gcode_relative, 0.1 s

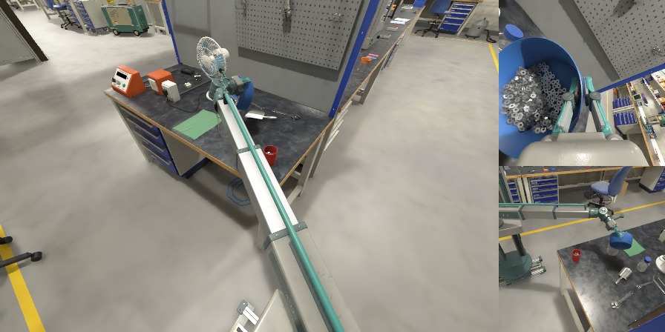R 753 815 309, 97 12 -21, 24 -57 79, 7. Camera 18 220 715, 53 42 -74, 62 -79 0

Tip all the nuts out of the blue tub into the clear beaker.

G91 G1 X-3.6 Y2.5 Z1.6 A-1.2 B-1.6 C0.0 S0.1
